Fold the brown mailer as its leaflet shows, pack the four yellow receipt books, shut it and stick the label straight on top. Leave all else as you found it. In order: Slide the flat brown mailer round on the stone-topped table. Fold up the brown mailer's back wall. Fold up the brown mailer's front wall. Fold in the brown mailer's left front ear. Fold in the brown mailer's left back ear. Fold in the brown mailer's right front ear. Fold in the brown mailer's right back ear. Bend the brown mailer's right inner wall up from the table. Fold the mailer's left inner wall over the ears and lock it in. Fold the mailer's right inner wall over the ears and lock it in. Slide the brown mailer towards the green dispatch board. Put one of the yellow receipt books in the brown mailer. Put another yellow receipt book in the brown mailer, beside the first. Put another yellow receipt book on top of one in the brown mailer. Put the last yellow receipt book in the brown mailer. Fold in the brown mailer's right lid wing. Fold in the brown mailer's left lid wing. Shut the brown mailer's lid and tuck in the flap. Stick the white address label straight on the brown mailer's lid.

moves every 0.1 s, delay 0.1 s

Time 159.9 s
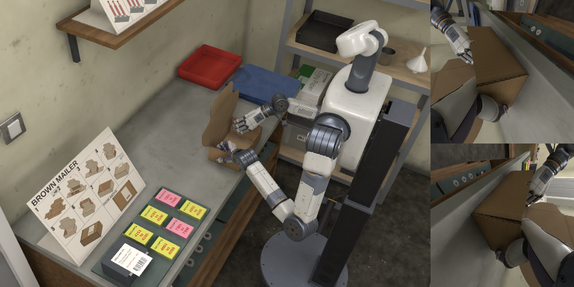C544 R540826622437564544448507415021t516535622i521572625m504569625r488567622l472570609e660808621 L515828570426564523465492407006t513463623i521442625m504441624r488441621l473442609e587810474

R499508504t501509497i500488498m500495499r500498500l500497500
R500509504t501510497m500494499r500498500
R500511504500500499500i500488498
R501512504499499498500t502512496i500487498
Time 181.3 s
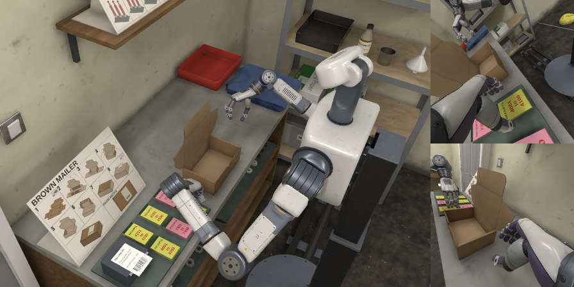C544 R532800608483583447403478497041t515519625i521575626m504575625r487576621l472577609e629798601 L489820503500600500452500412077t515499624i521407626m504407626r487407622l472406607e526796427

R478503513476518493500t500498500
R473504515476519494500t500497500i500502500m500503500r500502500l500502500
R465505517477520495500m500502500
R458505518478520496500t500498500i500502500m500502500r500502500l500502500
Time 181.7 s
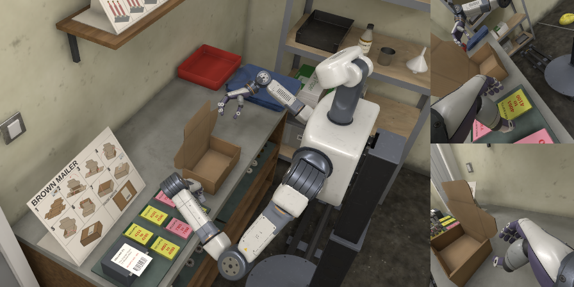C544 R521800614472564428404489528046t515516625i521577626m504578625r487578621l472580609e621799599 L489820503500600500452500412077t515499624i521407626m504407626r487407622l472406607e526796427

R451504516482518496500
R449504512487515497500t500499500
R464502506
R484501502498504500500
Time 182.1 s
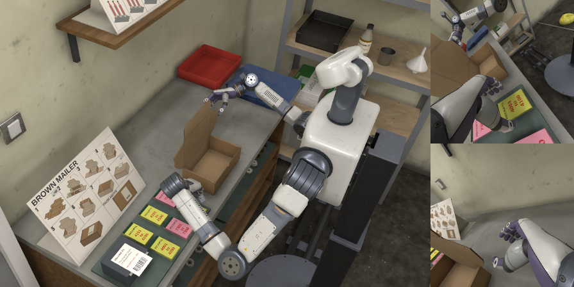C544 R503801619460550423412500547048t515515624i521578626m504579625r487579621l472581609e608798598 L489820503500600500452500412077t515499624i521407626m504407626r487407622l472406607e526796427

R498500500
hold
R501500500501500500500
hold
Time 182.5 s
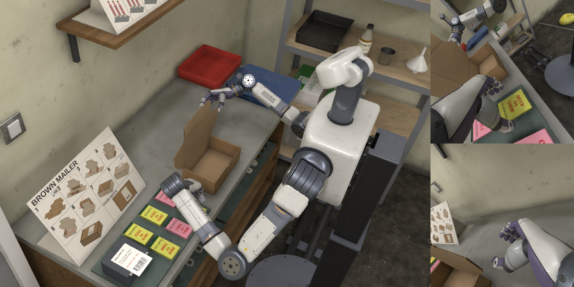C544 R503801619459550424412500548049t515515624i521578626m504579625r487579621l472581609e608799597 L489820503500600500452500412077t515499624i521407626m504407626r487407622l472406607e526796427

hold
L500499501
L501499501
hold
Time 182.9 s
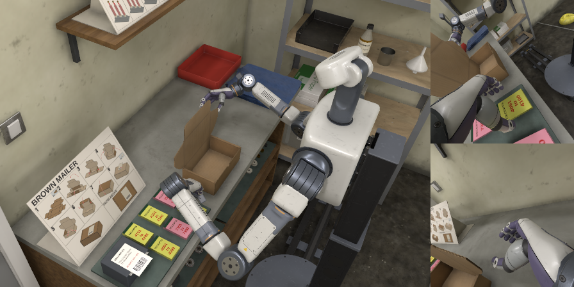C544 R502801619459550424412500548049t515515624i521578626m504579625r487579621l472581609e608799597 L489819503500600500452500412077t515499624i521407626m504407626r487407622l472406607e526796427

hold
hold
L501513500
L502525501i500499500r500502500l500502501
L502527501500501500500t500494500i500502500m500501499
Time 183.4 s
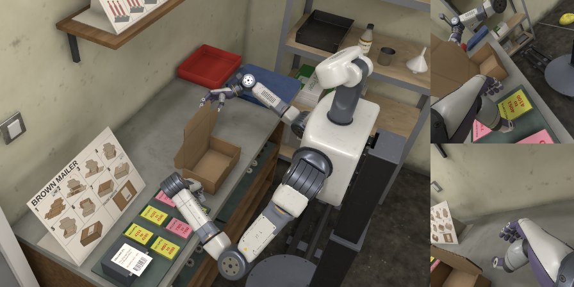C544 R502801619459550424412500548049t515515624i521578626m504579625r487579621l472581609e608799597 L489821503500600500452500412077t515499624i521407626m504407626r487407622l472406607e526796427

L500518500t500496500i500504500m500504500r500504500l500503501
L500510500m500504500
L500506500t500498500i499500500m500501500
Lt501490500i500503500m500502500
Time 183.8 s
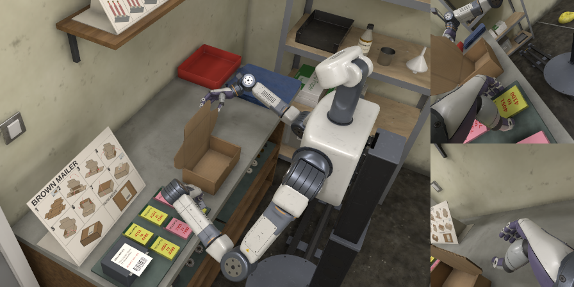C544 R502801619459550424412500548049t515515624i521578626m504579625r487579621l472581609e608799597 L490829503500600500452500413070t515495625i521410626m504410625r487411622l472409609e529797427

Lt500498500i500501500m500501500
Lt500493500i500504500m500503500r500505500l500501500
Lt501487499i500508500m500506500r500503500l500503501
Lt501484499i500509500m500507500
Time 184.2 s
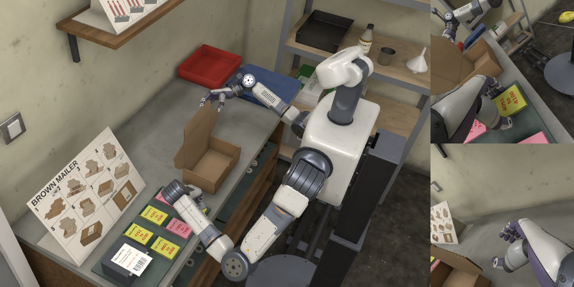C544 R503801619459550424412500548049t515515624i521578626m504579625r487579621l472581609e608799597 L490829503500600500452500413065t515491625i521412626m504411625r487412622l473410609e529797427

Lt501481497i500511499m500508499r500502500l500504500
Lt500489498r500507500l500508500
Li500511499m500508499r500509500l500508500
Lt500491499i500509500m500507500r500501500l500506500
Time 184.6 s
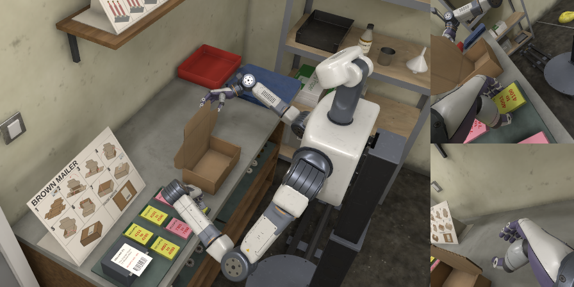C544 R503801619459550424412500548049t515515624i521578626m504579625r487579621l472581609e608799597 L490829503500600500452500413052t516483624i521416625m504416625r487416622l473416609e529797427

Lt500484498i500512500m500507500r500501500
Lt500480497i500512499r500502500
Lt500479496i500513498m501508499r500502500l500501500
hold
Ll500501500
Lm500508499
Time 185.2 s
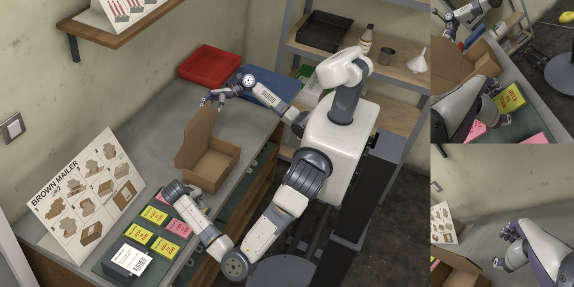C544 R503801619459550424412500548049t515515624i521578626m504579625r487579621l472581609e608799597 L490829504500600500452500412051t516484624i521418625m504418625r487418622l473422609e529797427

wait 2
L500487499
L500472501
L502457510
L505452521
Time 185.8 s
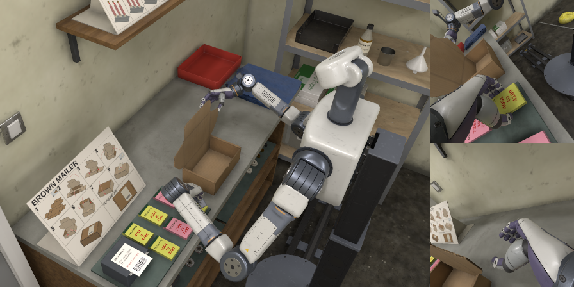C544 R502801619459550424412500548049t515515624i521578626m504579625r487579621l472581609e608799597 L490825503500600500452500412051t516484624i521418625m504418625r487418622l473423609e527796427

R500500500 L509458535e482498530
L511468545e484501539
L512481552500499500500
L513488555
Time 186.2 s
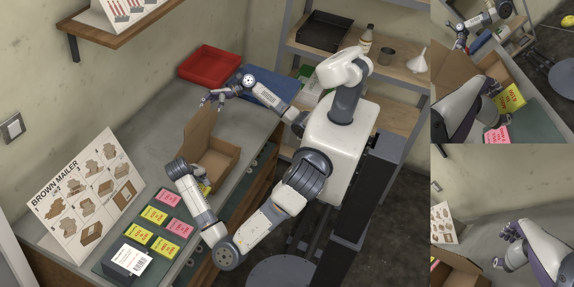C544 R502801619459550424412500548049t515515624i521578626m504579625r487579621l472581609e608799597 L494808518500600500452500412051t516484624i521418625m504418625r487418622l473423609e520795441

L514493556
L515495557
L516497557
L518498556e497495540
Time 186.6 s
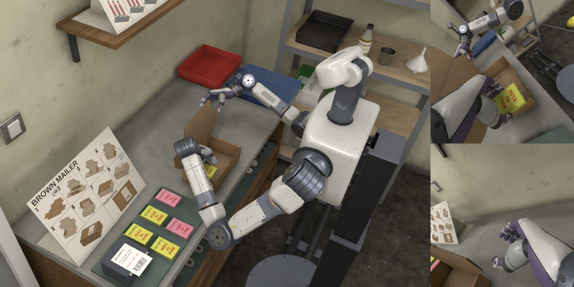C544 R502801619459550424412500548049t515515624i521578626m504579625r487579621l472581609e608799597 L500805539500600499452500412051t516484624i521418625m504418625r487418622l473423609e517795459

L521501555e491489531
L523505551e484483522
L521517545e489487517
L518528537e501497516
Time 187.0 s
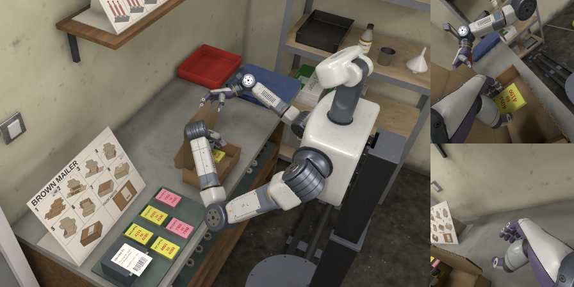C544 R502801619459550424412500548049t515515624i521578626m504579625r487579621l472581609e608799597 L509806560500600499452499412051t516484624i521418625m504418625r487418622l473423609e513789470

L511539523
L506543510
L502542502
L500535499
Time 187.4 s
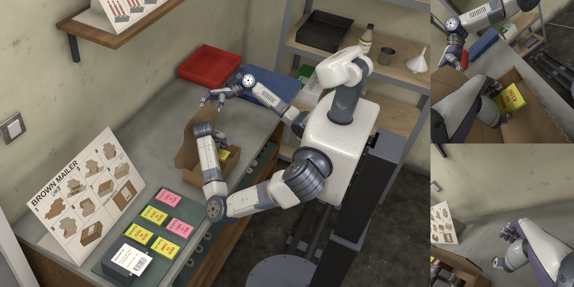C544 R502801619459550424412500548049t515515624i521578626m504579625r487579621l472581609e608798597 L513821569500600499452499412051t516484624i521418625m504418625r487418622l473423609e518792472

L500526499
L500520500
L500511500
hold
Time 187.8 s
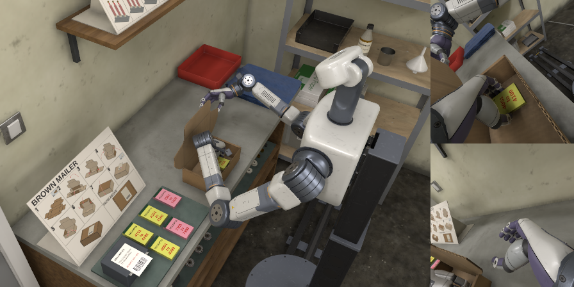C544 R502801619459550424412500548049t515515624i521578626m504579625r487579621l472581609e608798597 L513831569500600500452500412051t516484624i521418625m504418625r487418622l473423609e520794471

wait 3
Lt500489499i500506500m500504500r500501500
Lt499500500i500501500m500501500r500500501
Lt500502500i500498500m500498500r500498500l500498500
Lt500504500i500496500m500496500r500495500l500495500
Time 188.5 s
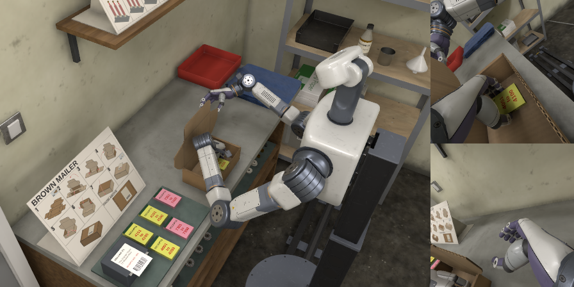C544 R502801619459550424412500548049t515515624i521578626m504579625r487579621l472581609e608798597 L513831568500600500452500412053t515486625i521418625m504418626r487417623l473423609e520794471

L500492500t500507500i500494500m500494500r500495499l500492500
L501477500i500496500m500494500r500497499
L501461499i500499500m500499500
L501450497t500501500i500502500
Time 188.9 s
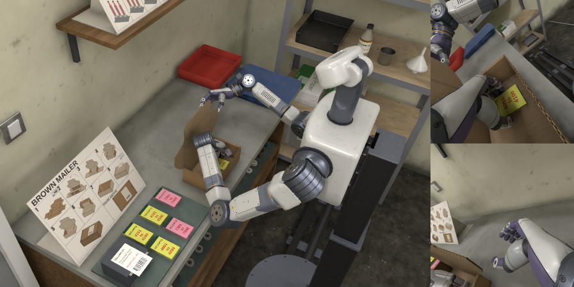C544 R502801619459550424412500548049t515515624i521578626m504579625r487579621l472581609e608798597 L513826568500600500452500412066t515492625i521412625m504411626r487413622l473414609e518793471

L495452487t500501500i500501500l500496500
L487465471
L479481457t500501500i500499500m500499500r500499500l500499500
L475490450l500499500
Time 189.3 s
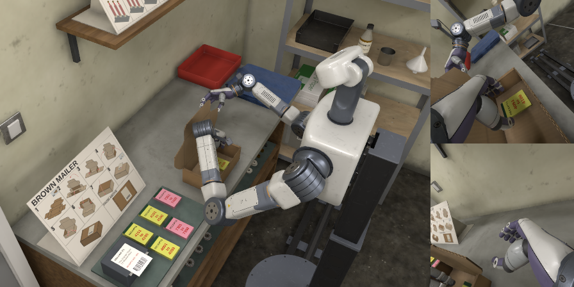C544 R503801619459550424412500548049t515515624i521578626m504579625r487579621l472581609e608799597 L510810561499600500452500412065t515493625i521413625m504413626r487413621l473410609e512790465

L474494447t500502500i500499500r500498500
L474496447i500499500
L474498448i500499500m500499500l500497499
L473498448i500499500
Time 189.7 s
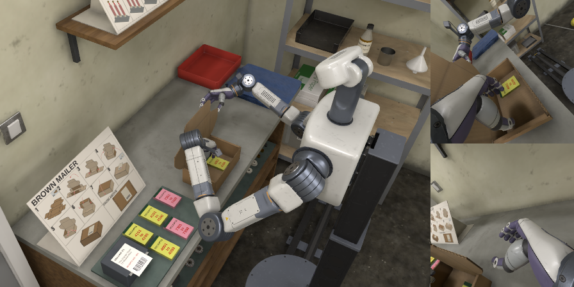C544 R502801619459550424412500548049t515515624i521578626m504579625r487579621l472581609e608799597 L499807541500600500452500412068t515495625i521412625m504412626r487411621l473411609e510788448

L473499448t500501500i500499500
L474499447e504493462
L472500449
L470502451
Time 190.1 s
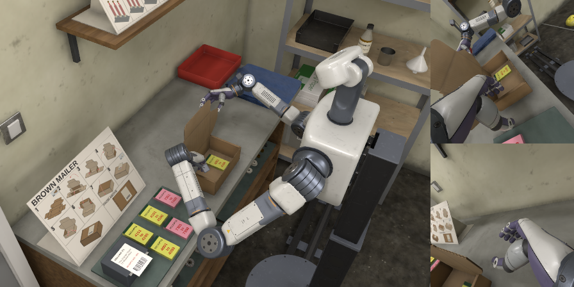C544 R502801619459550424412500548049t515515624i521578626m504579625r487579621l472581609e608798597 L488807521500600501452500412069t515496625i521411625m504411626r487411621l473409608e510785433

L465505454
L461508457
L457512463t500501500i500498500m500498500r500498500l500499500
L455516469
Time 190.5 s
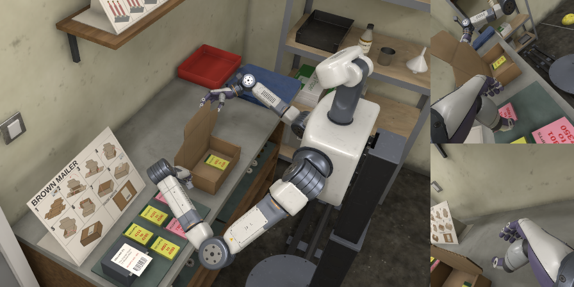C544 R502801619459550424412500548049t515515624i521578626m504579625r487579621l472581609e608798597 L474809504500600500452500412070t515496625i521411625m504411626r487411621l473408608e510780424

L453522477t500503500i500497500m500496500r500496500l499497499
L452527484t500503500
L462524490i500498500
L480513495
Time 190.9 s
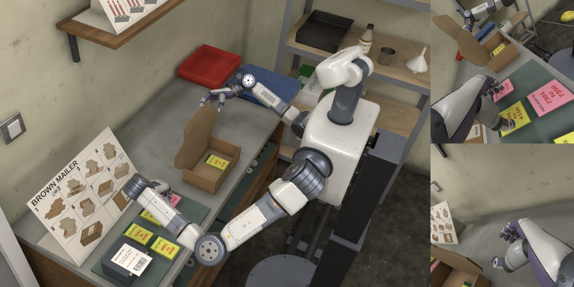C544 R502801619459550424412500548049t515515624i521578626m504579625r487579621l472581609e608798597 L458816496501600501452501412075t515498625i521408625m504408626r487407621l472406608e506778428

L495504499
hold
hold
hold
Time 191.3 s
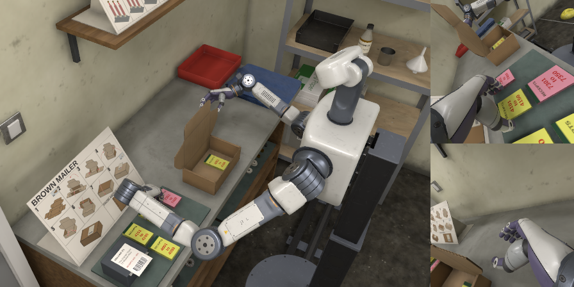C544 R502801619459550424412500548049t515515624i521578626m504579625r487579621l472581609e608798597 L452820495500600500452500412077t515499625i521407625m504407626r487406621l472406607e504777431

hold
L500513501
L502525502r500502500l500502501
L502527502t500495500i500503500m500501499
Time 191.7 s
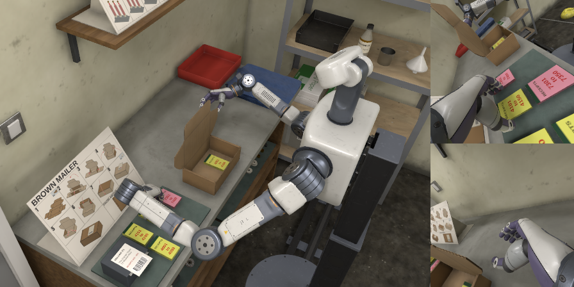C544 R502801619459550424412500548049t515515624i521578626m504579625r487579621l472581609e608798597 L452821495500600500452500412077t515499625i521407625m504407626r487406621l472406607e505778431

L501518501t500496500i500505500m500504500r500504500l501503501
L500510500t500499500i500501500m500501500
L500506500t500493500i500504500m500503500
L500502500t500501500i500501500m501500500
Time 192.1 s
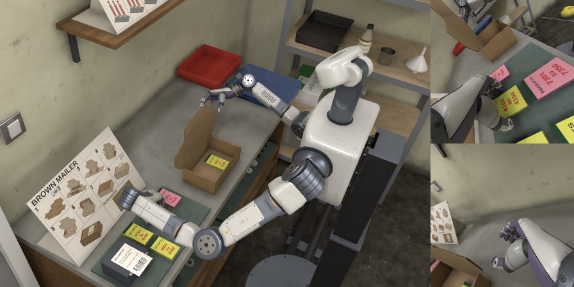C544 R502801619459550424412500548049t515515624i521578626m504579625r487579621l472581609e608798597 L453829495500600500452500412071t515496625i521410625m504409625r487410621l473409608e506780433

Lt500493500i500504500m500503500
Lt500488500i500507500m500505500r500503500l500503501
Lt501480499i500511500m500507500
Lt501479498i500511500m500508500r500505500l500505501
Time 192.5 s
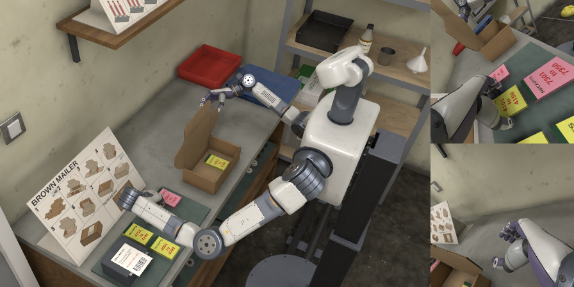C544 R502801619459550424412500548049t515515624i521578626m504579625r487579621l472581609e608798597 L453829495500600500452500412060t515489625i521416625m504413625r487412621l473410609e506780433

Lt501482497i500511499m500508499r500509500l500508500
Lt501487498m500507500r500510500l499510500
Lt501490498i500509499m500505499r501502500
Lt500488498i499510499m500504500r501501500
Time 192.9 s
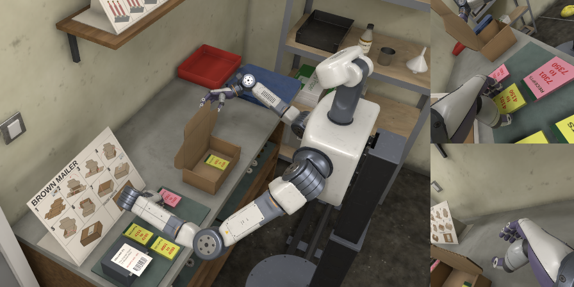C544 R502801619459550424412500548049t515515624i521578626m504579625r487579621l472581609e608798597 L453829495500600500452500412052t515485625i521419625m504418625r487419622l473421610e506780433

Lt501482497i499512499m500504500
Lt501480497m500505500
Lt501479496i500513498
Lt501478496i500515498m501507499r500502500l500501500
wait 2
L502486500
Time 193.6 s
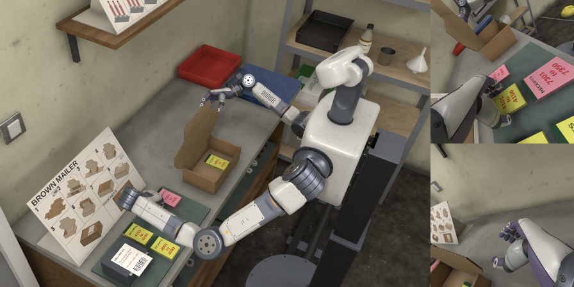C544 R502801619459550424412500548049t515515624i521578626m504579625r487579621l472581609e608798597 L453829495500600500452500412051t515485624i521419625m504419625r488418622l472423610e506780433

L506471501
L519459505
L535460510
L546466516
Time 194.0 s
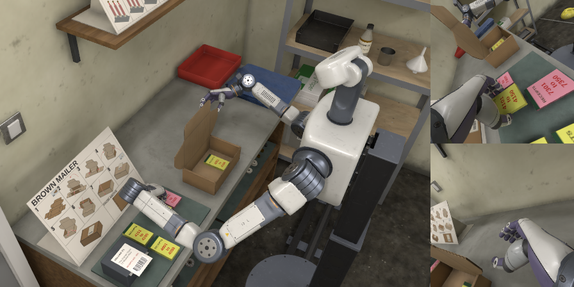C544 R502801619459550424412500548049t515515624i521578626m504579625r487579621l472581609e608798597 L459816497499600500452500412051t515485624i521419625m504419625r488418622l472423610e507779428

L550472523
L547481531500499499500
L545488540
L539493546
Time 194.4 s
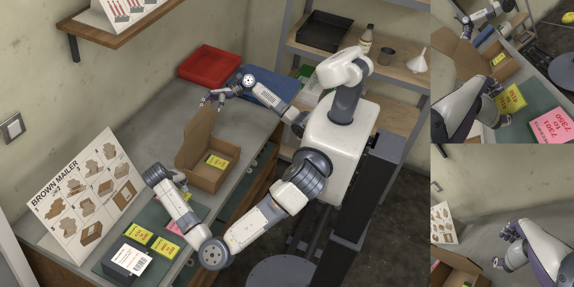C544 R502801619459550424412500548049t515515624i521578626m504579625r487579621l472581609e608798597 L479808508500600500453500412051t515485624i521419625m504419625r488418622l472423610e511782426

L535494550
L530493554
L526494556
L525496556
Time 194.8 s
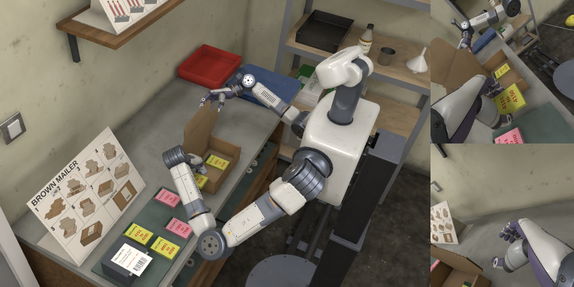C544 R502801619459550424412500548049t515515624i521578626m504579625r487579621l472581609e608798597 L492805528500600500453500412051t515485624i521419625m504419625r488418622l472423610e509786440

L525501555
L525511551
L522523545
L515537530
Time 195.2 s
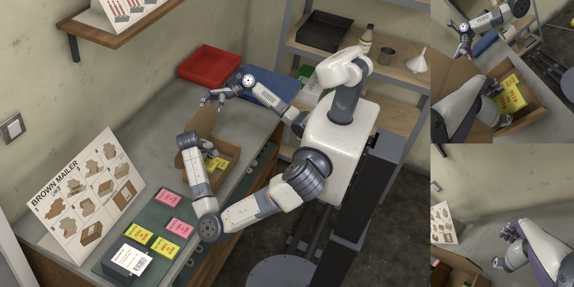C544 R502801619459550424412500548049t515515624i521578626m504579625r487579621l472581609e608798597 L502809548500600499453500412051t515485624i521419625m504419625r488418622l472423610e511789456

L507544514
L501545503
L500538500
L500529499
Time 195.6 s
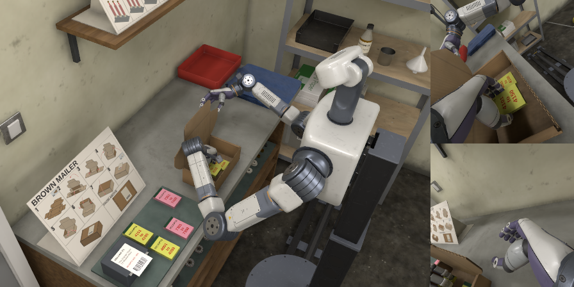C544 R502801619459550424412500548049t515515624i521578626m504579625r487579621l472581609e608798597 L504826552500600500453500412051t515485624i521419625m504419625r488418622l472423610e516793457

L501522500
L500512500
hold
hold
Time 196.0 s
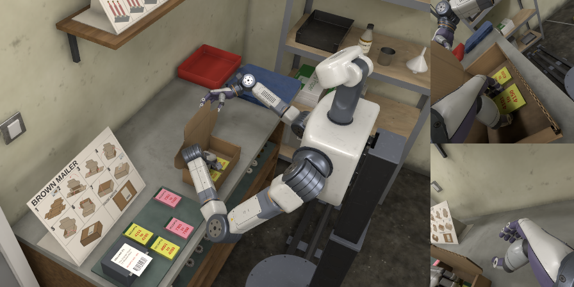C544 R502801619459550424412500548049t515515624i521578626m504579625r487579621l472581609e608798597 L504831552500600500453500412051t515485624i521419625m504419625r488418622l472423610e517795457

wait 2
Lt501489499i500507500m500503500r500501500
Lt500499500i500501500m500501500r500501500
Lt500502500i500498500m500498500r500498500l500498500
L500500500t500504500i500496500m500496500r500495500l500495500
L500491500t500507500i500494500m500493500r500493500l500492500
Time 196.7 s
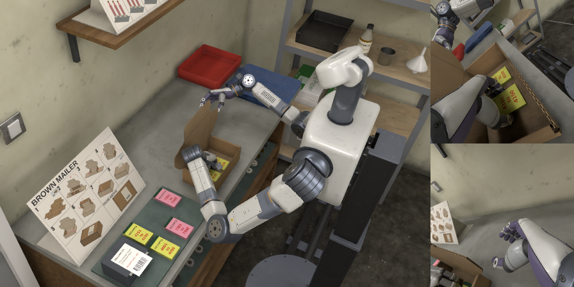C544 R502801619459550424412500548049t515515624i521578626m504579625r487579621l472581609e608798597 L504831551500600500453500412055t515487624i521418626m504418625r488417622l472422610e517795456

L500477500i500494500m500493500r500497500l501493500
L500461499t500503500i500498500m500498500
L501449498m500501500l501498500
L497453486m500502500l500497500
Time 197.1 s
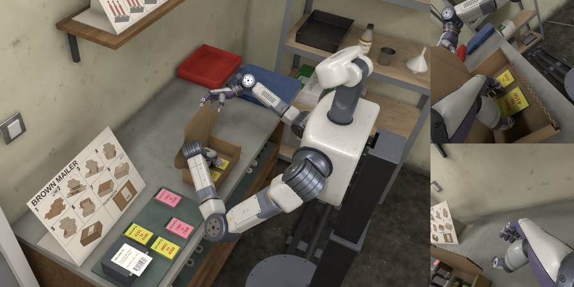C544 R502801619459550424412500548049t515515624i521578626m504579625r487579621l472581609e608798597 L504824551500600500453500412066t515493625i522412626m504411625r488413622l473414610e515793457

L489468468i499501500
L482486452e498496463
L479494446
L478497445r500499500l500499500
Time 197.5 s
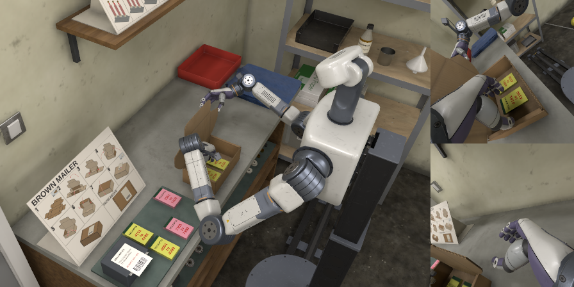C544 R502801619459550424412500548049t515515624i521578626m504579625r487579621l472581609e608799597 L499810538500600500453500412065t515493625i521413626m504413625r488413622l473411609e511789445

L478498445
L478498446t500501500i500499500m500499500
L478499446
L477499445
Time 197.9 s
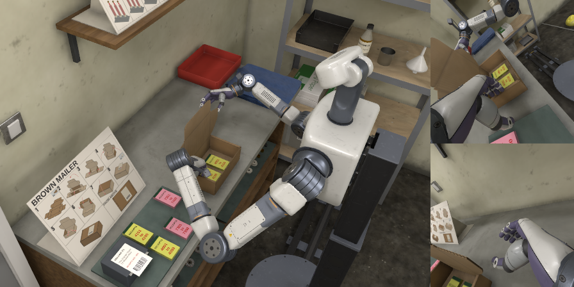C544 R502801619459550424412500548049t515515624i521578626m504579625r487579621l472581609e608799597 L490809517500600500453500412065t515493625i521413626m504413625r488412622l473411609e512785428

L477500445
L478500446t500501500i500499500m500499500r500499500l500498499
L478499446
L478499445t500502500r500499500
